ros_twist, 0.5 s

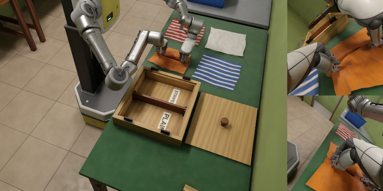R 446 -1 16, 0 2 -100, 6 100 2, 0, tips 17 43 133, 25 58 135, 7 58 134, -11 54 132. L 605 -11 17, 0 -1 -100, 6 100 -1, 0, tips 16 -38 136, 25 -52 135, 6 -54 136, -11 -52 131. Base. Camera 797 -1169 1064, -23 59 -77, 93 38 1

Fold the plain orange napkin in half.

right_twist: {linear: {x: 0.000, y: 0.009, z: 0.027}, angular: {x: 0.00, y: 0.00, z: 0.00}}
right_gripper: {position: 0.000}
right_thumb: {thumb_x: 0.000, thumb_y: 0.000, thumb_z: 0.002}
right_index: {index_x: 0.000, index_y: 0.000, index_z: 0.000}
right_middle: {middle_x: 0.000, middle_y: 0.000, middle_z: 0.000}
right_ring: {ring_x: 0.000, ring_y: 0.000, ring_z: 0.000}
left_twist: {linear: {x: 0.000, y: 0.009, z: 0.028}, angular: {x: 0.00, y: 0.00, z: 0.00}}
left_gripper: {position: 0.000}
left_thumb: {thumb_x: 0.000, thumb_y: 0.000, thumb_z: 0.000}
left_index: {index_x: 0.000, index_y: 0.000, index_z: 0.000}
left_middle: {middle_x: 0.000, middle_y: 0.000, middle_z: 0.000}
left_ring: {ring_x: 0.000, ring_y: 0.000, ring_z: 0.000}
cmd_vel: {linear: {x: 0.000, y: 0.000}, angular: {z: 0.000}}
